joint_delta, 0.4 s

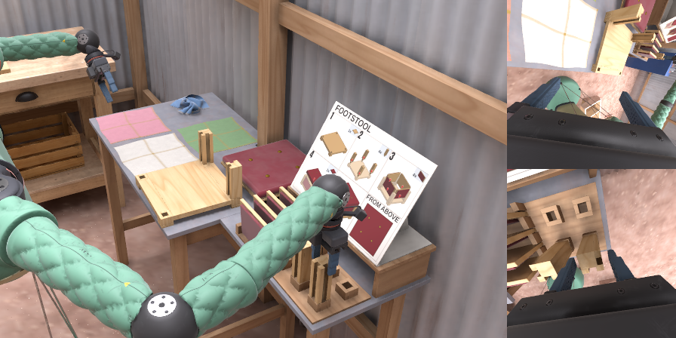R joints 87 71 -83 94 89 -94 24, 757 -583 156, 0 0 -100, -1 -100 0, 59. L joints 83 94 -75 124 -54 70 -152, 550 436 251, 13 -64 -76, -1 -77 64, 110. Torso joints 593. Base. Camera 69 -1431 1103, 42 74 -53, 87 -49 1

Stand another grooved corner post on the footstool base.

R486501479500493533499497 L500500500500500500500500 B500500500
